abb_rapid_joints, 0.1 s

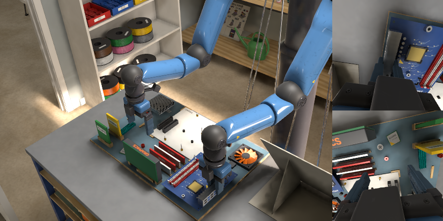R joints 3 24 85 0 -109 -3, 572 -244 121, 0 0 -100, 0 -100 0, 94. L joints -11 25 72 0 -98 11, 579 124 62, -1 1 -100, 0 -100 -1, 22. Torso joints 790. Base. Camera 1230 686 1088, -51 -59 -63, -71 70 -9
T_ROB_R: MoveAbsJ [3.4,23.7,85.3,0.0,-109.0,-3.3], vmax, fine, tool0;
T_ROB_R: g_MoveTo 94.0;
T_ROB_L: MoveAbsJ [-10.5,25.2,72.1,-0.3,-97.8,10.7], vmax, fine, tool0;
T_ROB_L: g_MoveTo 21.7;
Set_torso [790.0];
Set_base [0.0,0.0,0.0];

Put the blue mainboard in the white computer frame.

T_ROB_R: MoveAbsJ [3.4,23.5,85.7,0.0,-109.1,-3.4], vmax, fine, tool0;
T_ROB_L: MoveAbsJ [-13.2,19.1,84.8,0.0,-104.3,13.4], vmax, fine, tool0;
T_ROB_L: g_MoveTo 8.6;
Set_base [0.1,0.0,0.0];
